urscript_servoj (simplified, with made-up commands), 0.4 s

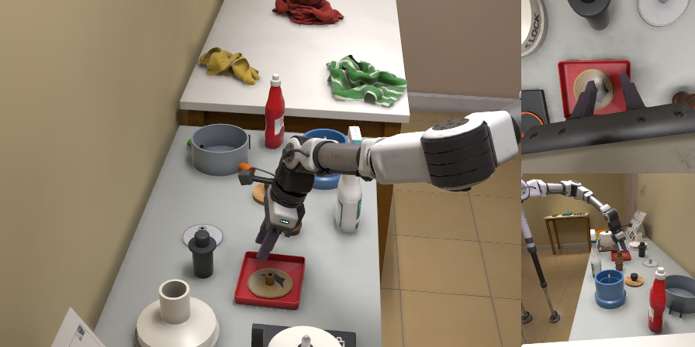R joints -60 93 116 105 115 56 -72, 772 116 68, 33 10 -94, 28 -96 -1, 39. Torso joints 593. Base. Camera 514 1242 989, 19 -82 -54, -97 -24 1
servoj([-1.0474, 1.6250, 2.0302, 1.8309, 2.0121, 0.9810, -1.2628])
rq_move(165)
set_torso([0.593])
set_base([0.000, 0.000, 0.0000])

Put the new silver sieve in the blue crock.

servoj([-0.8063, 1.5730, 1.9659, 1.5956, 1.9631, 1.0602, -1.3142])
set_base([0.000, 0.000, 0.0001])
